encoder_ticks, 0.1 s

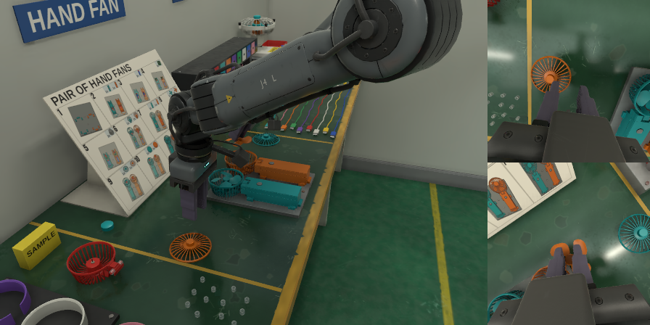R joints -16 12 -54 85 54 -44 33, 259 -124 82, 46 -20 -87, -40 -91 -1, 16. L joints -26 16 -20 97 -6 -62 27, 230 202 74, 8 0 -100, -6 -100 0, 30. Torso joints 719. Base. Camera -68 736 524, 29 -81 -50, -94 -33 -2
1862,2188,1429,3014,2658,1551,2426,16,1750,2231,1822,3148,1980,1342,2359,30,719,0,0,2048

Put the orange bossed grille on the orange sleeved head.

1861,2147,1381,2989,2705,1569,2386,7,1748,2189,1933,3132,1874,1303,2363,30,719,0,0,2048
